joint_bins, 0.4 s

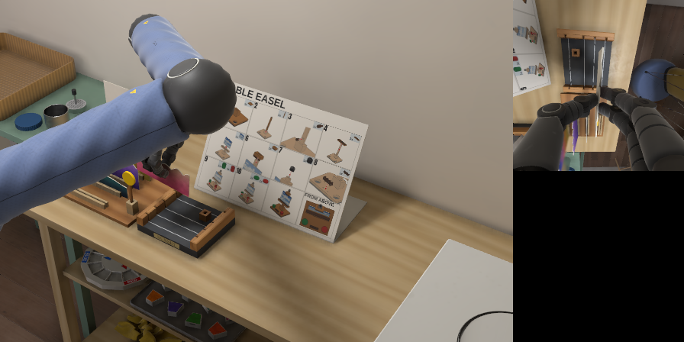R joints -27 118 26 115 -71 25 -26, 618 -511 199, 0 12 -99, -93 37 5, 0, tips 0 -11 176, 15 9 178, -15 9 178. Torso joints 606. Base. Camera -791 -1045 1269, 79 17 -59, 21 -98 0

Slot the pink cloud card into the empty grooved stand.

115 123 121 128 141 115 126 0 128 128 128 128 128 128 128 128 128 128 128 128 128
